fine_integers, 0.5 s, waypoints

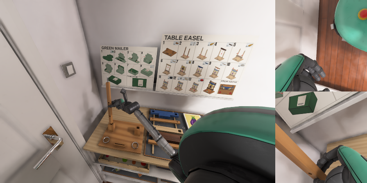R 600 -196 1018, 61 69 -38, 65 -71 -25, 15, tips 15 31 124, 24 60 126, 7 62 126, -10 43 56, -22 42 51. L 4 360 482, -68 16 -72, -73 -9 67, 25, tips 15 -27 124, 21 -67 126, 4 -66 125, -12 -68 122, -27 -70 109. Base. Head -36 31. Camera 83 -53 1451, 68 -50 -53, -59 -81 1
59954,-19649,101816,-21178,-6240,-12541,1519,1458,3084,12437,2442,6047,12581,682,6159,12554,-1028,4269,5562,-2192,4151,5123,412,36003,48211,18650,-18129,-9089,2498,1525,-2665,12426,2091,-6679,12568,416,-6648,12486,-1238,-6758,12165,-2737,-6962,10904,0,0,0,-6268,5417

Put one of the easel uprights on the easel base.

60131,-19758,101205,-21177,-6261,-12551,48,1657,4565,12026,2280,5306,12282,631,5468,12261,-1063,4222,5588,-2121,4062,5196,400,36046,48210,18651,-18130,-9088,2518,1535,-2644,12429,2090,-6667,12488,415,-6578,12491,-1240,-6753,12168,-2733,-7020,10923,-9,-23,1,-6254,5422
